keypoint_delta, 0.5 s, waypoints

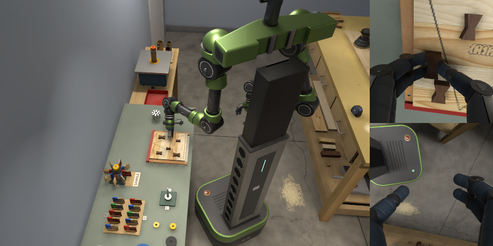R 382 1432 1396, -26 96 9, -39 -19 90, 62, tips 0 -41 146, 12 38 146, -12 38 146. L -80 1522 1330, 1 100 7, -7 7 -99, 10, tips 0 13 145, 12 -14 146, -12 -14 146. Base. Camera 1575, 1 73 68, 100 -1 0

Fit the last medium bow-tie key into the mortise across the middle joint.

R500500500497499504501501496t500501499m500500500 L500502500499500496500499505t500502500i500498500m500498500 B500500500
